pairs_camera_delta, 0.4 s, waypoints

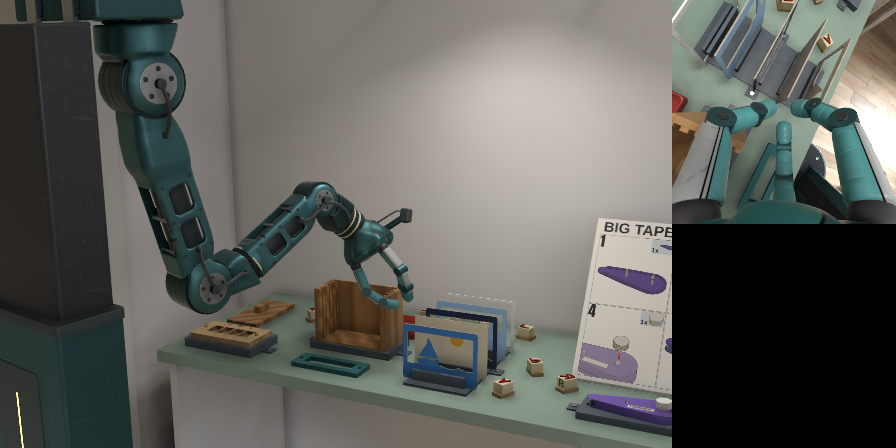R 121 133 1679, 55 83 -7, -45 22 -87, 19, tips 0 -18 153, 15 9 153, -15 9 152. Camera 642, -2 -97 -22

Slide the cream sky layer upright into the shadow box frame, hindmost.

position x=+52 y=-9 z=-43 rotation rx=-0.6 ry=+1.1 rz=+3.4 grip=+1 thumb thumb_x=+0 thumb_y=+0 thumb_z=+0 index index_x=+1 index_y=+0 index_z=+0 middle middle_x=-1 middle_y=+0 middle_z=+0
